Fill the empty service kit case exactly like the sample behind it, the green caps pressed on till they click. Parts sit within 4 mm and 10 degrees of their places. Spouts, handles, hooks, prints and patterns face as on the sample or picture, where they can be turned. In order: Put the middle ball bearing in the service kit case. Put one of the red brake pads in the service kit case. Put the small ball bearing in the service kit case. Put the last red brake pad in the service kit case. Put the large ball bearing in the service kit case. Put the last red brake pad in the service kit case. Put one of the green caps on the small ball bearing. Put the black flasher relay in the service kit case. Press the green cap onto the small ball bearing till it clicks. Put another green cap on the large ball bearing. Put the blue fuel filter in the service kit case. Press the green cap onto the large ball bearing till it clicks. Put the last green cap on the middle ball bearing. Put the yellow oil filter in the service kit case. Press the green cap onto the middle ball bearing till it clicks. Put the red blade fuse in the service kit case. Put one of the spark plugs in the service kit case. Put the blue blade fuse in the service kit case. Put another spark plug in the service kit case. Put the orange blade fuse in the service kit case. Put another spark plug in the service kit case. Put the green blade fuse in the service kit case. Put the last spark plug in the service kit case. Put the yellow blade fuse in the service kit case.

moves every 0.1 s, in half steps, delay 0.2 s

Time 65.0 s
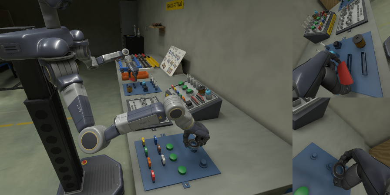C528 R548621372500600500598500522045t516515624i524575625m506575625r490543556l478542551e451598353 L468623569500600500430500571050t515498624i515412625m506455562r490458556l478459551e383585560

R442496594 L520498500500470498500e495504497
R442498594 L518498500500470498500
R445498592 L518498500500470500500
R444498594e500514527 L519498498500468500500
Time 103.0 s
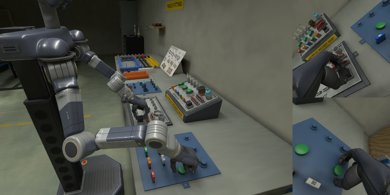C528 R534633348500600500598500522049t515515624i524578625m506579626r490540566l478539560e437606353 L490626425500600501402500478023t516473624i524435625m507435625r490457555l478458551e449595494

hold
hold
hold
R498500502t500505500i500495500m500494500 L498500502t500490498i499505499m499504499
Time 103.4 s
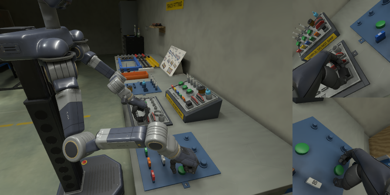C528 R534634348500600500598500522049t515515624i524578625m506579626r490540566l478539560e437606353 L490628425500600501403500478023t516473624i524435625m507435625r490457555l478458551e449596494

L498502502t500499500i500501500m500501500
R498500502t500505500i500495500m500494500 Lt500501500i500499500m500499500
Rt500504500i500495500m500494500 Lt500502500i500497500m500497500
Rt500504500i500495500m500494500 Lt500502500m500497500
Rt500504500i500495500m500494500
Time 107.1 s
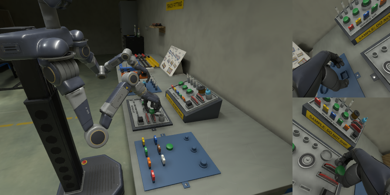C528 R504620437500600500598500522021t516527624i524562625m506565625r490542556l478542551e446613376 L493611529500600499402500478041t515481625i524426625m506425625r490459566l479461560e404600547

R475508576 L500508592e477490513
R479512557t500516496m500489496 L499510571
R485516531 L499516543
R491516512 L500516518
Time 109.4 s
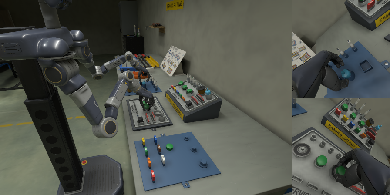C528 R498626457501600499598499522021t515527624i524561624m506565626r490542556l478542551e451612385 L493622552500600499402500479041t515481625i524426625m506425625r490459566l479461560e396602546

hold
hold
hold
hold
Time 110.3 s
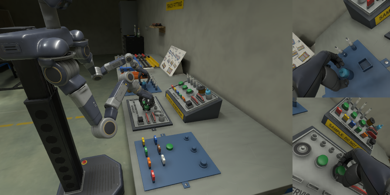C528 R498628457501600499598500522021t516527624i524561625m506565626r490542556l478542551e450613385 L493624552500600499402500479041t515481625i524426625m506425625r490459566l479461560e395603546

Rt500497500i500503500m500503500 Lt500497500i500504500m500504500
Rt499497500i500504500m500504500 Lt500497500i500504500m500504500
R498498498t499493500i500510500m500508499r500499502l500499502 Lt500497500i500504500m500504500
R498484500500500500500t499495500m500506499r501497503l500499504 Lt499497500i500504500m500504500
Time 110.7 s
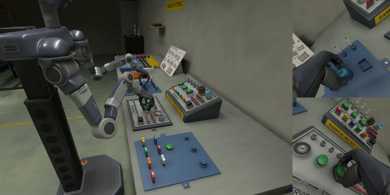C528 R499628457501600499598500522027t516524624i524564625m506568626r490542556l478542551e450613385 L493625552500600499402500479029t516475624i524431625m506430625r490459566l479461560e395603545

R498472500i500507500r500498506l500499503 L498498500t499497500i500504500m500504500
R504474499r500499504l501499505 Lt500501500i500504500m500502500
R513480499r500500503 Lt500499500i499500500m500501500
R525490497r500500502l501499504 Lt501492498i499502499m500503499r500500499l500500499
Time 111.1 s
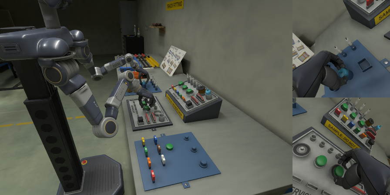C528 R499625457501600499598500522039t515519624i524573625m506574625r490540560l478540554e452612385 L493625552500600499402500479024t515473624i524435625m506434625r490459566l479461560e395603545

R533498499r500500502l500500502 Lt501485496i499505498m500505498r500500497l500500497
R525504499r500500502 Lt501487497l501500497
R511510498r500500502l500500501 Lm500506498r500500497
R503514497r500500502 Lr500500497l501499497
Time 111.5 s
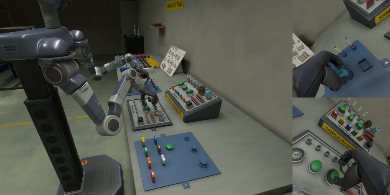C528 R504623457500600499598500522041t515519624i524574625m506575625r490540563l479539559e455609386 L493625552500600499402500479022t515472624i523436625m506434625r490459565l479461559e395603545

R498520498t500501500
R498530498e490506492 Lr500500497l500500498
R498536498 Lr500500497l500500498
R499538496
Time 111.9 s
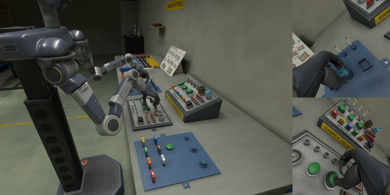C528 R505624457501600500598499522041t515519624i524574625m506575625r490540566l478539560e455609385 L492624552500600499402500479021t515471624i524436625m506434625r490460561l479460555e395603545

Rt500502501 Lt500488497i499507498m499507497r500499498l500499498
Rt500502502 Lt501486496i499508498m499508497
Lr499499498
R498534498t500498502i500504500m500504500 L502496498t501485496m500509497r499499499l500499499
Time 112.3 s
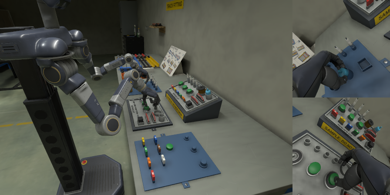C528 R505625457499600500598501522041t515519623i524574625m506575625r490540566l478539560e456609385 L492625552500600499402500479021t515471624i524436625m506434625r490459558l479460552e395603545

R498528498t500497501 L502486498i499508498
R499518496t500496501 L502472498r500498499l500499499
R497500495t500496501 L500464498e508482520
R498482491t500496501 L500458498e507478522
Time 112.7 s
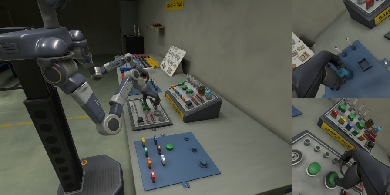C528 R505624457499600500598501522045t515518624i524577625m506578625r490540566l478539560e457609386 L493623552500600499402500479021t515471624i524436625m506435625r490458557l478459551e396602547

R503474470t499496501 L497456495
R510474447501504496500t500499500 L499458487
R512484435500506498500t500501499 L505464460
R513490431500506500500 L513474431
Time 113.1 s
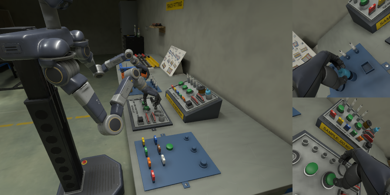C528 R506622455500600499598500522049t515514625i524578625m506579625r490540566l478539560e457609385 L493615552500600499402500479021t515471624i524436625m506435625r490457556l478458551e398599550

R515494432500506500500 L522482411
R517496432500506500500e478506471 L524488401e550492495
R515496432500506500500e478504471 L523492396e555492492
R513498431500506500500e475506474 L523494396e561492485
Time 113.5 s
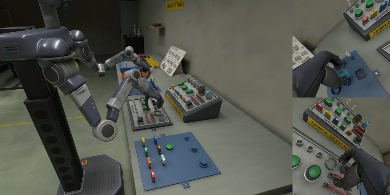C528 R509619441500600499599500517048t515515624i524578625m506579625r490540566l478539560e451611379 L496609539500600499402500479021t515471624i524436625m506435625r490457556l478458551e404597550

R515498432500506500500 L523496395e566492478
R515498432500508500500 L523498395e569490474
R515500432500508500500 L523498395e570490468
R515500432500508500500 L523498396e572488463
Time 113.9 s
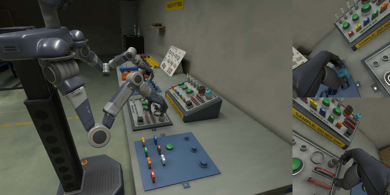C528 R513619426500600500599500513048t515515624i524578625m506579625r490540566l479539560e446612373 L501608517500600500402500479021t515471624i524436625m506435625r490457556l478458551e417595547

R515500434500508500500 L523500396500498500500e571486456
R515500434500508500500 L523500396e568482450
R515502434500506500500 L523500396e565482445
R515504432498506500500 L521500396e562482440
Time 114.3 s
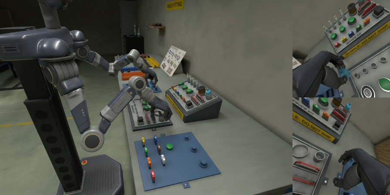C528 R517619409500600500600500506048t515515624i524578625m506579625r490540566l478539560e440613369 L508608491499600500402499478021t515471624i524436625m506435625r490457556l478458551e437591536

R515504434498506500500 L520500398e559480435
R515506434500506500500 L522500398e554478430
R514510436500508500500 L523502396e547478424
R514512438500506500500 L523502396e542476421
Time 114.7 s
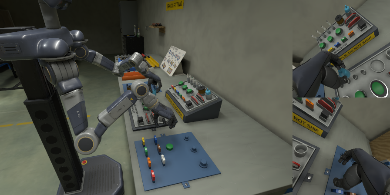C528 R521620396500600499600500502048t515515624i524578625m506579625r490540566l479539560e438613366 L512608471499600500402499478021t515471624i524436625m506435625r490457556l478458551e447588526

R510516445500504500500 L522504398e536474420
R508518455500504500500 L522506402e530474419
R505522470 L517508416e520478427
R501522484498502498500 L513512431e511484439
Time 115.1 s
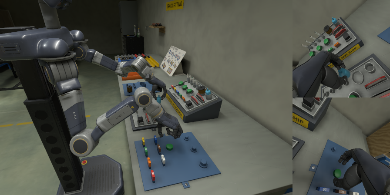C528 R524623381499600500600501497048t515515624i524578625m506579625r490540566l479539560e435613364 L519610446499600500402499478021t515471624i524436625m506435625r490457556l478458551e458581504

R499518496 L508516457
R498512500500502500500 L502514480
L501508496
hold
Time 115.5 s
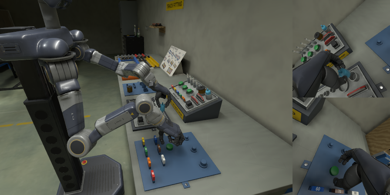C528 R525627377500600500600500496048t515515624i524578625m506579625r490540566l478539560e432614365 L522612433499600500402499478021t515471624i524436625m506435625r490457556l478458551e460579495

R498500502 L498500502
hold
hold
hold
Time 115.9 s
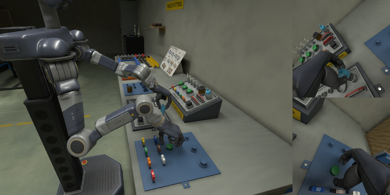C528 R525628378499600500600501495048t515515624i524578625m506579625r490540566l478539560e432614366 L522614432499600500402499478021t515471624i524436625m506435625r490457556l478458551e460579494

R497496503 L497498505
R497496505 L496498507
hold
hold
hold
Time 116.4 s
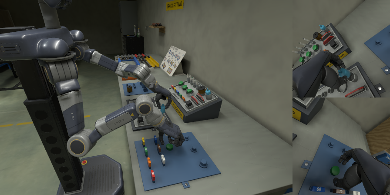C528 R525628378499600500600501495048t515515624i524578625m506579625r490540566l478539560e432614366 L522614432500600500402500478021t515471624i524436625m506435625r490457556l478458551e460580495

R500502502 L492502498
R499506504500498498500 L490504498
R499508506 L492514500
R497508503 L496524501
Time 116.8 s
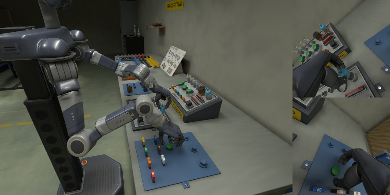C528 R525629378500600500600500496048t515515624i524578625m506579625r490540566l479539560e432614366 L521614432500600500402500478021t515471624i524436625m506435625r490457556l478458551e459580495

R498508502 L498526502
R498508500 L498522502
R498508500 L498520502
R498508502 L498518502
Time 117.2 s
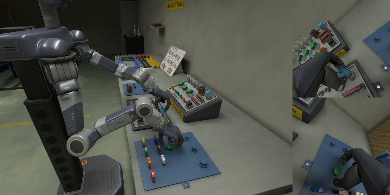C528 R525631379500600500600500496048t515515624i524578625m506579625r490540566l479539560e431615367 L521619432499600500402499478021t515471624i524436625m506435625r490457556l478458551e458582495

R498506502 L498514502
R498504502 L498512502
R498504502 L498510502
L496506501
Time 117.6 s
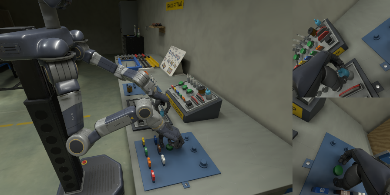C528 R525633378500600500600500496048t515515624i524578625m506579625r490540566l478539560e430616368 L521623432500600500402500478021t515471624i524436625m506435625r490457556l478458551e457584495

R498500502 L496502501
L498500502
hold
hold
R498500502t500504500i500496500m500496500 L498500502t500488497i499505499m500506498
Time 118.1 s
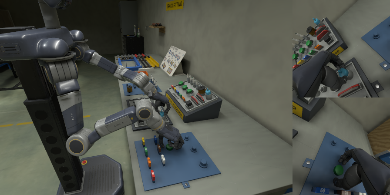C528 R525634378500600500600500496048t515515624i524578625m506579625r490540566l479539560e430616368 L521624432500600500402500478021t515471624i524436625m506435625r490457556l478458551e457585495

R498502502t500505500i500495500m500495500 L498502502t500496499i500502499m500502499
Rm500495500 Lt500501500i500499500m500499500
Rt500504500i500496500m500495500 Lt500502500i500498500m500498500
Rt500504500i500496500m500495500 Lt500503500i500497500m500497500
Rt500504500m500495500 L498498502t500504500i500496500m500496500
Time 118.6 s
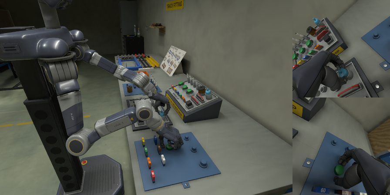C528 R525634379500600500600500496038t515520624i524573625m506573625r490540566l478539560e429616368 L521625432500600500402500478024t515473624i524435625m506434625r490457556l478458551e457585495

Rt500504500i500496500m500495500 L498486502t500511500i500488500m500489500r500502503l500502504
Rt500505500i500496500m500495500 L498470502t500515500i500483500m500485500l500501503
Rt500505500m500495500 L494456507r500502507l501502506e510482508
Rt499500500i500496501m501500500 L490450518r500500504l501500503e510482519
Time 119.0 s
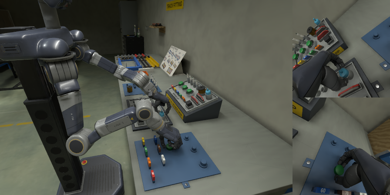C528 R525634379500600500600500496028t515524625i524568625m506566625r490540566l479539560e429616368 L521622432500600500402500478046t515483624i524423625m506423625r490458558l478460553e457584495

L476460542m500498500r500500503l500500503e499498541
R498496502t500504499i499500500m500497499 L463478564r500500502l500500502
R497482503t501512497i499498498m499494498r500501498l500500498 L457490574r500500502
R497462505t502518496i499495498m499492498r500500497l501500497 L457494576r500500502
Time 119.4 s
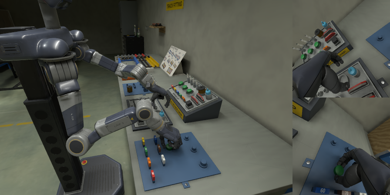C528 R525634378500600500600500496028t515523625i524565626m507566625r490540566l479539560e430616368 L517614438500600500402500478059t515490624i524416625m506417625r490459563l478460557e458582500

R492442519500498500500i499494498m500492497r500500497 L457496574r500500502l501500501
R486432538r500500497l501501497 L457498574500500500500e463524564
R479436565500496500500t501514496i499493498m500491496r500500497 L455498574r500501501e460520563
R473448584500494500500t500515496r500500497l500500498 L457498574e454522560
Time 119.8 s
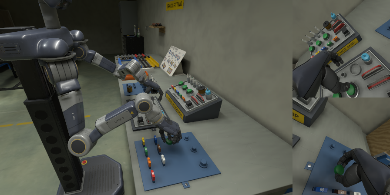C528 R524625381500600500600500497024t516527624i524566625m506566626r490540563l479539557e433614366 L508613454500600500402500478059t515490624i524416625m506416625r490459565l479460559e451589514

R469460595500494500500t500513496m499492497r500500497l500500498 L457498576e451522555
R468472599500494502500t500515496m499491497l500500498 L457498574e446522551
R467480601500492500500t501517496i499493498r500501497l500501498 L457498574e440520548
R467486601500492500500l500501498 L457500574e436520547
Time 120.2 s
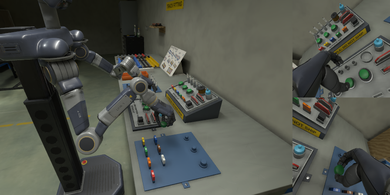C528 R518614402500600500600500501024t516527624i524565625m506565625r490540559l479540554e442612367 L498613473500600499402500478059t515490624i524416625m506416625r490460566l479460559e438595530

R467492601500492500500 L457500574e433520543
R467494603500492500500t500516495r499501499l500501499 L457500573e428518537
R467496601500494500500 L457500573e423514534
R465498601500492500500 L457502573e418514529
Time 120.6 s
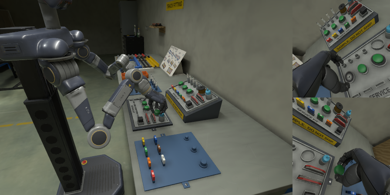C528 R512612422500600500600500507023t516527624i524566625m506565625r490541557l478541552e448611371 L490613487500600499402500478059t515490624i524416625m506416625r490460566l479460559e427599537

R465500601502492500500m500490496r500502499 L457502573e415514522
R467502601502492500500t500513497i499494499m500491497l500500499 L457502574e415512516
R467502601500492500500t500515496i499493498 L457504574e412508511
R467504601500494500500 L457504573
